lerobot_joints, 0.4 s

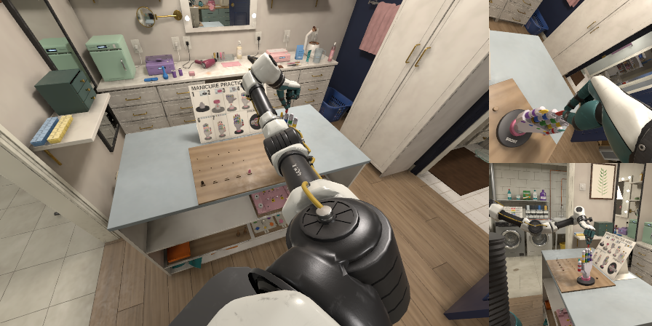R joints 52 44 49 -20 -96 54, 397 -732 273, -25 -13 -96, -11 -98 16, 0, tips 16 39 124, 17 51 125, 7 45 63, -10 43 56, -22 42 51. Torso joints 375. Base. Head -48 46. Camera 56 -66 677, 45 -51 -73, -74 -67 1
{"j1.pos": 52.5, "j2.pos": 44.4, "j3.pos": 49.2, "j4.pos": -20.5, "j5.pos": -96.0, "j6.pos": 54.2, "grip.pos": 0, "thumb_x.pos": 15.8, "thumb_y.pos": 39.4, "thumb_z.pos": 123.8, "index_x.pos": 16.6, "index_y.pos": 51.2, "index_z.pos": 125.5, "middle_x.pos": 6.5, "middle_y.pos": 44.8, "middle_z.pos": 63.0, "ring_x.pos": -9.7, "ring_y.pos": 42.5, "ring_z.pos": 55.8, "little_x.pos": -22.0, "little_y.pos": 41.7, "little_z.pos": 50.6, "t1.pos": 375.4, "forward.pos": 0.0, "left.pos": 0.0, "turn_left.pos": 0.0, "pan.pos": -47.9, "tilt.pos": 45.8}

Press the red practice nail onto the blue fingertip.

{"j1.pos": 48.8, "j2.pos": 45.1, "j3.pos": 51.9, "j4.pos": -18.4, "j5.pos": -95.3, "j6.pos": 54.7, "grip.pos": 0, "thumb_x.pos": 18.4, "thumb_y.pos": 50.9, "thumb_z.pos": 119.9, "index_x.pos": 18.2, "index_y.pos": 40.6, "index_z.pos": 121.4, "middle_x.pos": 6.5, "middle_y.pos": 44.8, "middle_z.pos": 62.9, "ring_x.pos": -9.8, "ring_y.pos": 42.7, "ring_z.pos": 55.7, "little_x.pos": -21.7, "little_y.pos": 41.7, "little_z.pos": 50.5, "t1.pos": 375.4, "forward.pos": 0.0, "left.pos": 0.0, "turn_left.pos": 0.0, "pan.pos": -47.7, "tilt.pos": 45.8}
